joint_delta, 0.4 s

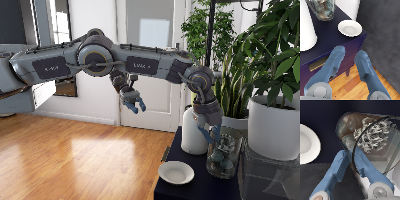R joints 109 15 15 36 28 -52 57, 595 -340 774, 29 -2 -96, 96 -7 29, 3. L joints 121 -2 24 100 -39 14 -66, 423 -99 796, 31 -88 -36, -95 -29 -11, 16. Torso joints 274. Base. Camera 301 -777 1023, 23 94 -27, 97 -23 1

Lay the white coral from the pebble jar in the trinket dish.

R528493487490506470497497 L499499500497500499501500 B500500500
